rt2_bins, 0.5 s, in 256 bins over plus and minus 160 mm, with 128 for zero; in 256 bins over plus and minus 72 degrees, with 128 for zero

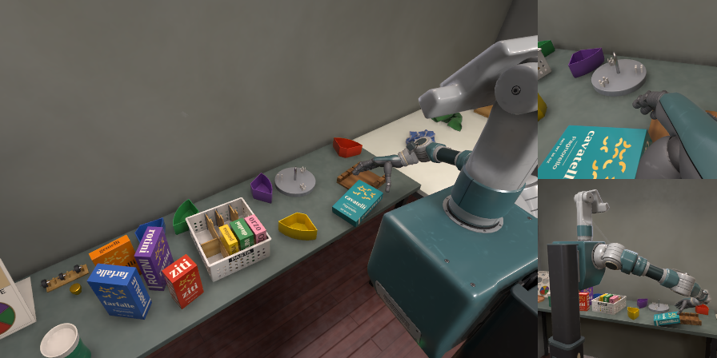R 560 -341 103, -21 66 -72, 95 30 0, 96, tips 15 -24 116, 21 118 117, 4 119 118, -13 119 114, -28 115 94. Base. Camera -120 412 921, 69 -33 -65, -44 -90 -1

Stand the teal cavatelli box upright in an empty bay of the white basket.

0 128 128 99 129 127 127 0 128 128 128 128 128 128 128 128 128 128 128 128 128 128 128 128 128 128
